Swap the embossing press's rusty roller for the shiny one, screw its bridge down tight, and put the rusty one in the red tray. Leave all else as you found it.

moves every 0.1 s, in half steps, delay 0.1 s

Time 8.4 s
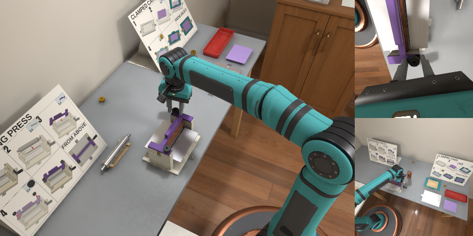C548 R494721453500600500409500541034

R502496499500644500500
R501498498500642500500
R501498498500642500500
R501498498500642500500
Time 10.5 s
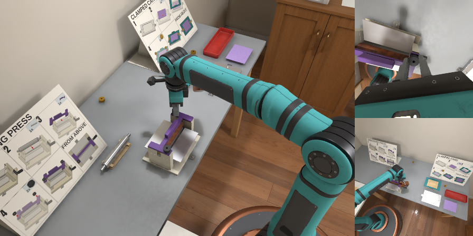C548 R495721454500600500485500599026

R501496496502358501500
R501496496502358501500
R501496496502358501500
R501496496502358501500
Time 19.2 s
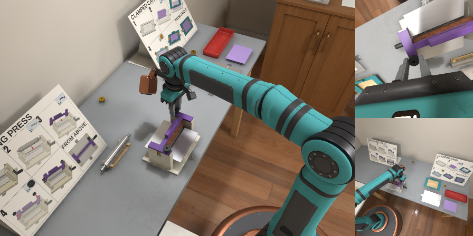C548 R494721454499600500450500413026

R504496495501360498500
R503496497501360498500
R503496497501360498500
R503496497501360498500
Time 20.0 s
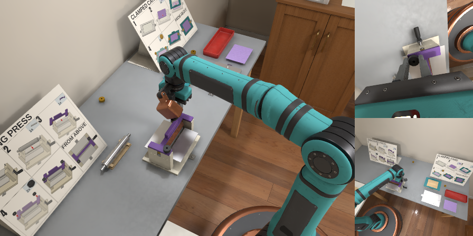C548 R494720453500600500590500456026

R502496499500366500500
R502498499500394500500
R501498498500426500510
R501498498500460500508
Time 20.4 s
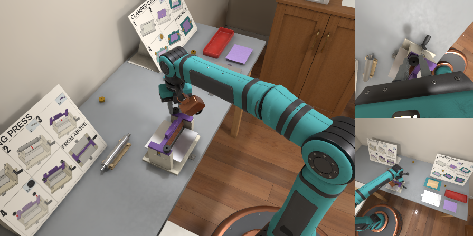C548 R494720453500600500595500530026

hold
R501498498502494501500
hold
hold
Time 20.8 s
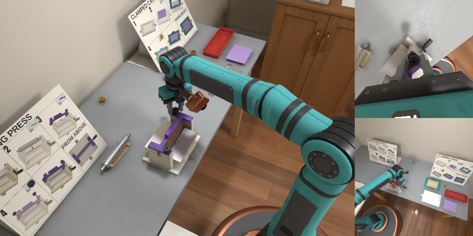C548 R494720453500600500588500547034

hold
R502496499500546500500
R502496499500592500500
R501498498500628500500
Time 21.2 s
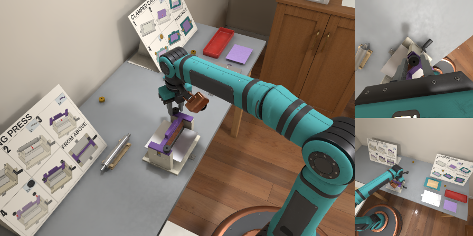C548 R494720453500600500591500542034

R501498498500640500500
R501498498499642502500
R502498499499642502500
R502498499499642502500
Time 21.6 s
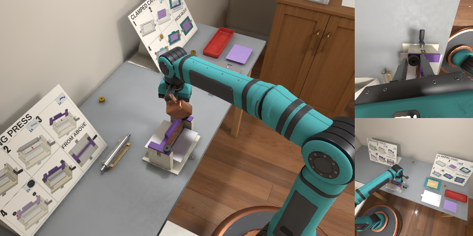C548 R494720453500600501594500467034

R501498498499644502500
R501498498499644502500
R501496496500644500500
R501496496500642500500
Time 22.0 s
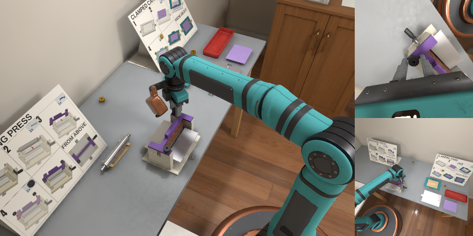C548 R494720453500600500539500408034

R501498498500642500500
R501498498499642502500
R502498499502642501500
R502498499502642501500
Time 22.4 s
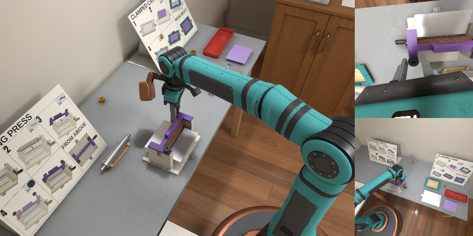C548 R494720453500600500458500409034

R501498498502642501500
R501498498500644500500
R501498498500644500500
R501498498500644500500
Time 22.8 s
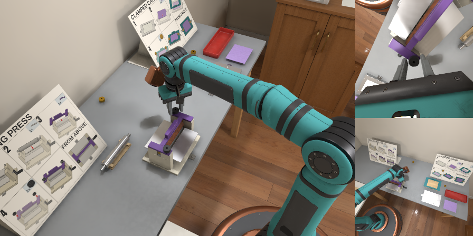C548 R495720453500600500405500470034

R501498498500642500500
R501496498500642500500
R501496498500642500500
R501496498500642500500
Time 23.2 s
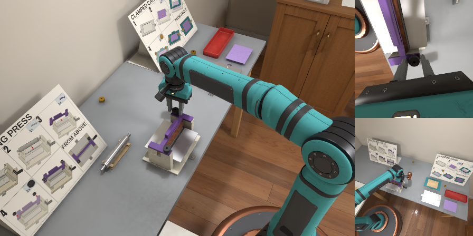C548 R494720453500600500414500551034

R501498498500642500500
R501498498500642500500
R502498499500644500500
R502498499500644500500
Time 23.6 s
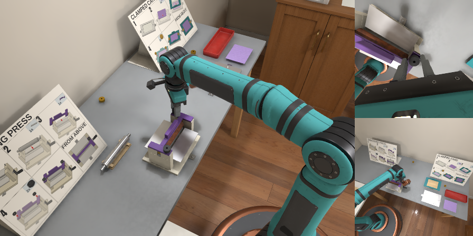C548 R494720453499600500479500598034

R501498498500636500500
R501498498498596499500
R501498498498552499500
hold
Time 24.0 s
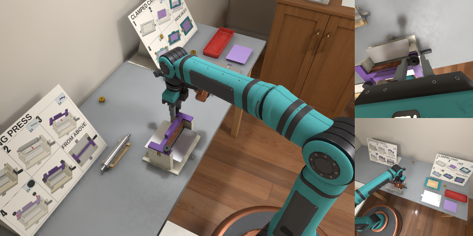C548 R494720453500600501553500585034

R501498498500504500466
hold
hold
hold
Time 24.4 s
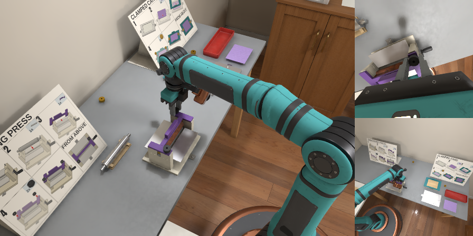C548 R495720453500600500560500580026

R501498496500492500500
R501498496500454500500
R501498496500412500500
R501498496500378500500
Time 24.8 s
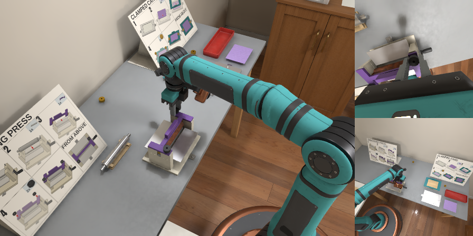C548 R495720453500600500548500587026

R501498496500364500500
R501498496500360500500
R501498496500360500500
R501498496500360500500
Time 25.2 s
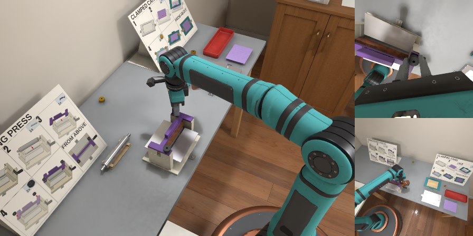C548 R495720454500600500484500599026

R501498496500358500500
R501498496500358500500
R501498496500358500500
R501498496500360500500
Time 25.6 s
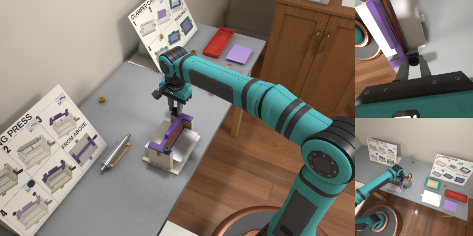C548 R495720454500600500417500556026

R502498494500360500500
R502498494500358500500
R502498494500358500500
R502498494500358500500
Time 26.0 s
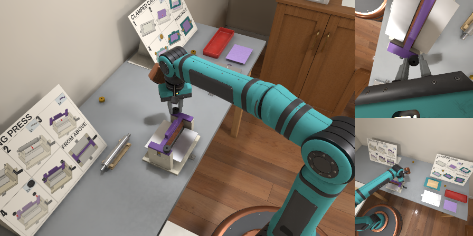C548 R494720454500600500405500468026

R502498494500358500500
R502498494500358500500
R504498495500360500500
R504498495500360500500
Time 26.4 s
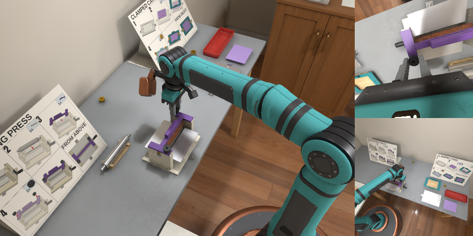C548 R494720454500600500450500414026

R503498497500360500500
R503498497500358500500
R503498497500358500500
R503498497501358498500
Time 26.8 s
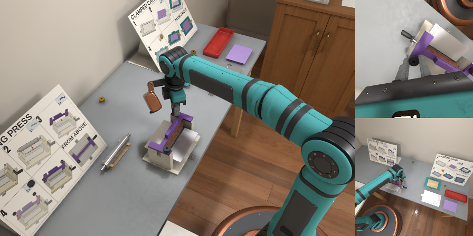C548 R494720453500600500538500407026

R503498497502358501500
R503498497502358501500
R503496497502360501500
R503496497502360499500
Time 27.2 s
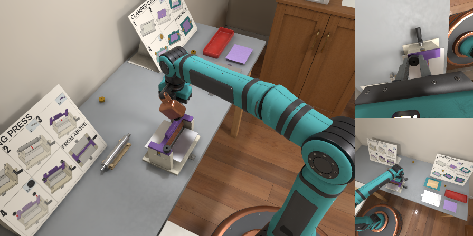C548 R494720453500600500594500465026

R503498497502364499500
R503498497501390498500
R501498496500424500510
R501498496500458500508
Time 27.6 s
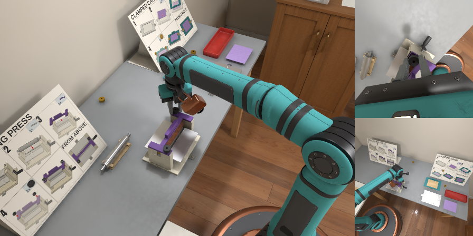C548 R494720453500600500596500530026

hold
hold
hold
hold
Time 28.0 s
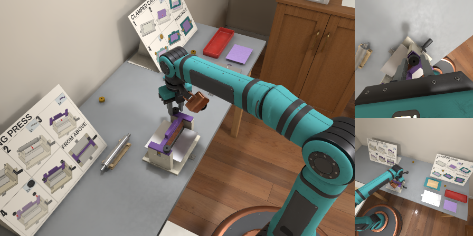C548 R494720453500600500588500547034

R502496499500546500500
R502496499500592500500
R502498499500628500500
R501498498500638500500
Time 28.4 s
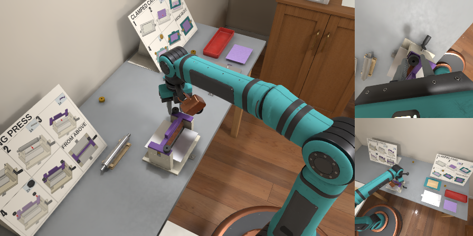C548 R495720453500600500598500518034

R501498498500642500500
R501498498500642500500
R501498498499642502500
R501498498499642502500
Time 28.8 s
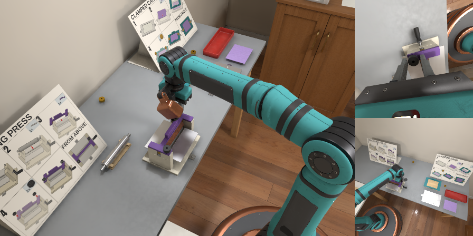C548 R495720453500600500580500440034

R502498499499642502500
R502496499500644500500
R501498498500644500500
R501498498502642501500
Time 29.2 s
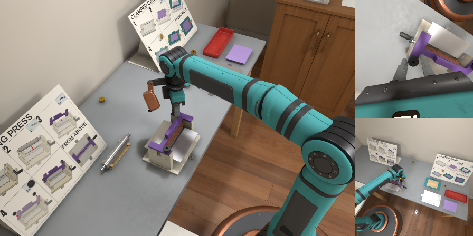C548 R495720453500600500509500400034

R501498498502642501500
R501496498502642501500
R501496498500642500500
R501498498500642500500
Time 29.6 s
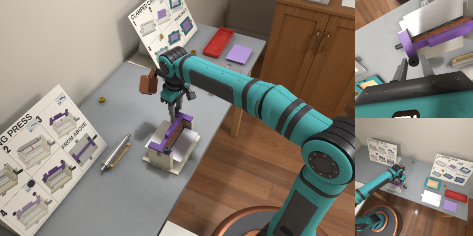C548 R494720453500600500432500426034

R502498499500644500500
R502498499502644501500
R501498498502642501500
R501498498502642501500
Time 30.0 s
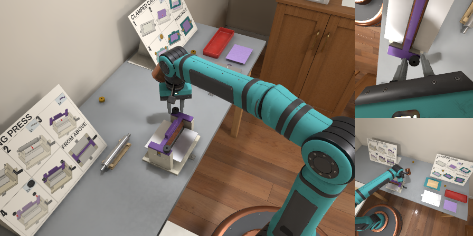C548 R495720453500600500400500501034

R501498498500642500500
R501498498500642500500
R501498498500642500500
R501498498500642500500
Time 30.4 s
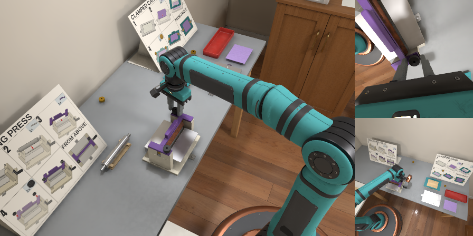C548 R495720453500600500433500574034

R501496498500644500500
R501496498500644500500
R501496498500642500500
R501498498500634500500
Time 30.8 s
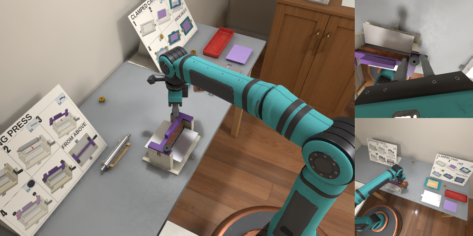C548 R494720453500600501511499599034

R501498498500596500500
R502498499500552500500
hold
R502498499499504502466
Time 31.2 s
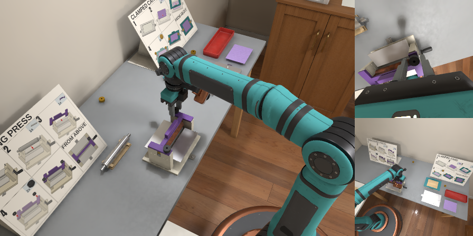C548 R494720453500600501559499581034

hold
hold
R501498498500500500500
R501498498500494500500
R501498498500458500500
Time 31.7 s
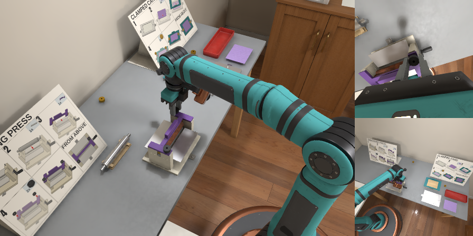C548 R495720453500600501559500580026

R501498498500418500500
R501498498500388500500
R501498496500376500500
R501498496500372500500
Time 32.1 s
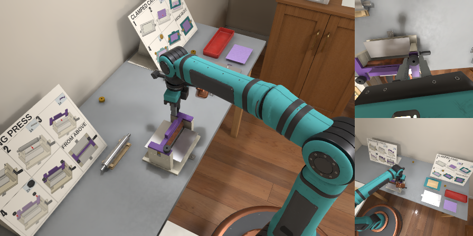C548 R495720453500600500526500597026

R501498496501370498500
R501498496501370498500
R501498496501370498500
R501498496500370500500
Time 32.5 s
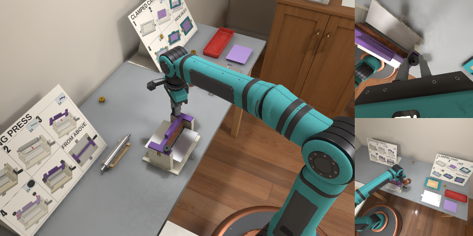C548 R495720454500600500453500588026

R501498496500370500500
R502498494500370500500
R502498494500370500500
R502498494500370500500
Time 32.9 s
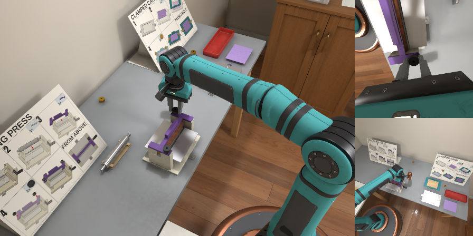C548 R494720454500600500405500532026

R502498494500370500500
R502498494500370500500
R502498494500370500500
R502498494500370500500
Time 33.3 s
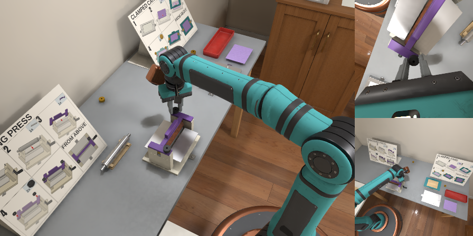C548 R494720454500600500409500458026

R504498495500370500500
R504498495501370498500
R504498495501370498500
R504496495501368498500
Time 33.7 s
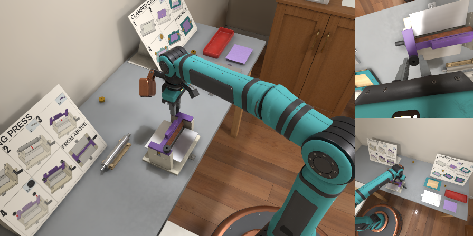C548 R494720454499600500463500407026

R504496495501366498500
R503494497501364498500
R503494497501364498500
R503494497502364499500
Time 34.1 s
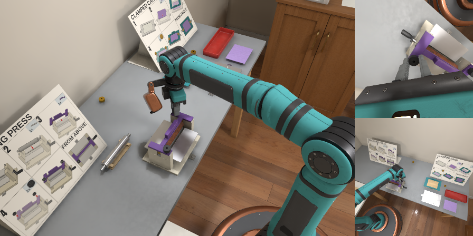C548 R494720453500600500539500408026

R503492497502370501500
R503496497500406500500
R502496499
hold
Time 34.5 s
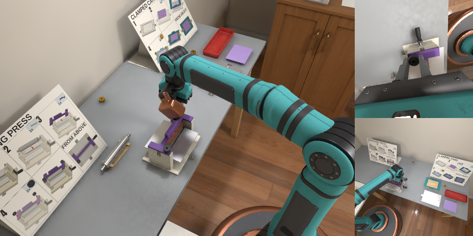C548 R495719453499600500591501458026

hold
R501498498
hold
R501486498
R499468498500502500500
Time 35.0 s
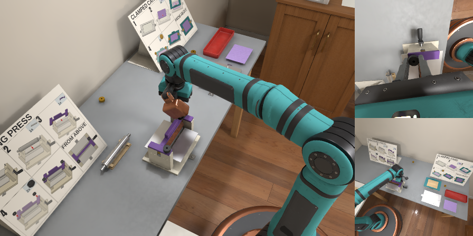C548 R495719453500600500594500465026

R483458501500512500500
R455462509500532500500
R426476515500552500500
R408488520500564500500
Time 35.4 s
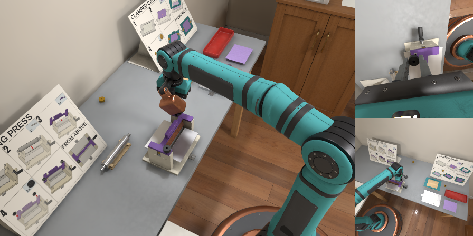C548 R492714454500600500591500459026

R406504522500570500500
R413520519500574500500
R426542517501576502500
R438562512501576502500
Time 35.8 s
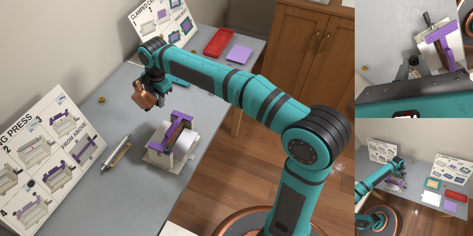C548 R477714457501600500568499427026

R451578510501576502500
R460590509501574502500
R465594506500572500500
R469594505500570500500
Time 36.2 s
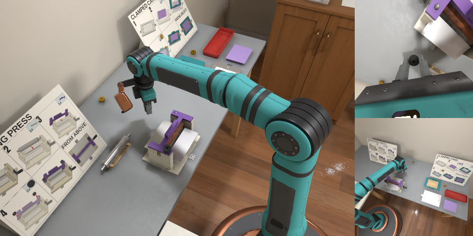C548 R467726460500600500530500405026

R474586505500560500500
R480572502501548502500
R489558501501530502500
R494546498502516501500
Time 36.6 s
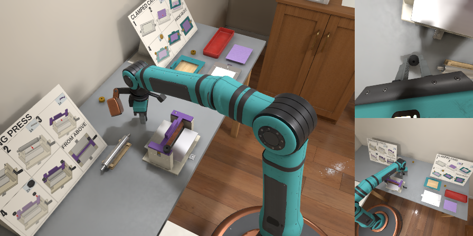C548 R462742461501600500494500400026

R498534499
R501520498500502500500
hold
hold
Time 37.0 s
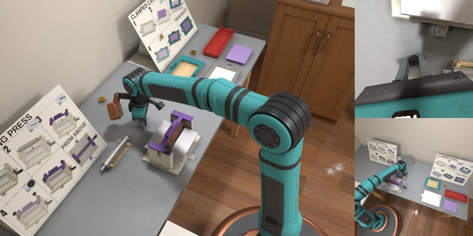C548 R461748461500600500487500401026

R501498498
hold
R501498498500500500518
hold
hold
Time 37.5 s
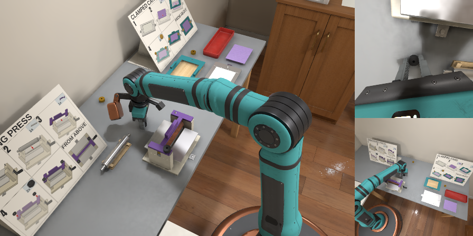C548 R461748461500600500487500401034

R502496499
hold
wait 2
R501476498
R502452494500504500500
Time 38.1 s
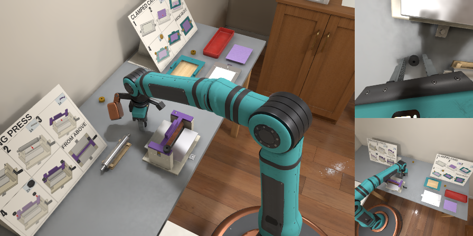C548 R461748461500600500487500401044

R508424481500518500500
R516404467500536500500
R523392453500552500500
R528386442500564500500
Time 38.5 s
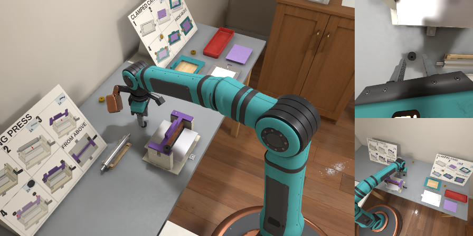C548 R463736458500600500474500403044

R532388435500570500500
R537394428500574500500
R541414419500576500500
R547438408500576500500
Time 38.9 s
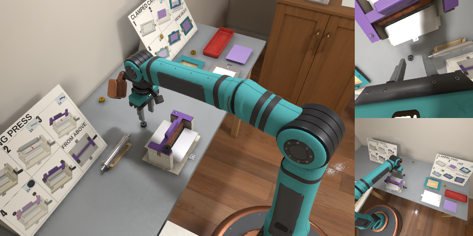C548 R468718447500600500438500422044

R548464404500576500500
R548484404500576500500
R544494409500576500500
R543498413500576500500
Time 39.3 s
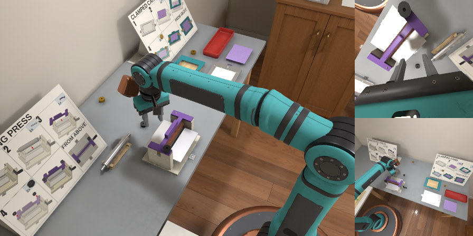C548 R476712431500600500410500456044

R542498417500576500500
R541498419500576500503
R537500426498570499500
R535506433498562499495
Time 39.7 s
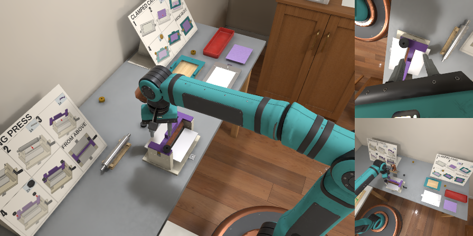C548 R482712419500600501400500494047

R526520449498546499500
R519534466500532500496
R510544482
R505542491
